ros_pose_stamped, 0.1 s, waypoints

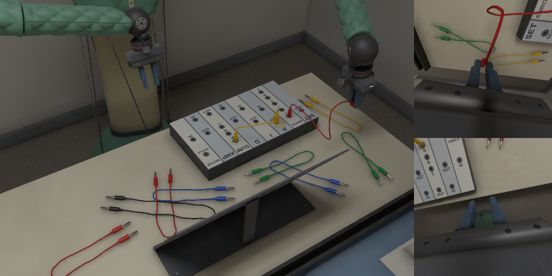R 565 74 1033, 30 10 -95, 33 -94 0, 29. L 774 717 1009, -1 14 -99, -98 -21 -2, 13. Camera 1775 8 1938, -70 15 -70, 21 98 0
right_pose: {position: {x: 0.5651, y: 0.0742, z: 1.0326}, orientation: {x: -0.973, y: -0.167, z: -0.157, w: 0.025}}
right_gripper: {position: 0.0287}
left_pose: {position: {x: 0.7744, y: 0.7168, z: 1.0085}, orientation: {x: -0.778, y: 0.625, z: 0.048, w: 0.049}}
left_gripper: {position: 0.0128}

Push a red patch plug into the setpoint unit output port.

right_pose: {position: {x: 0.5651, y: 0.0741, z: 1.0331}, orientation: {x: -0.973, y: -0.166, z: -0.159, w: 0.026}}
left_pose: {position: {x: 0.7366, y: 0.6748, z: 1.0110}, orientation: {x: -0.852, y: 0.521, z: -0.039, w: -0.016}}
left_gripper: {position: 0.0000}
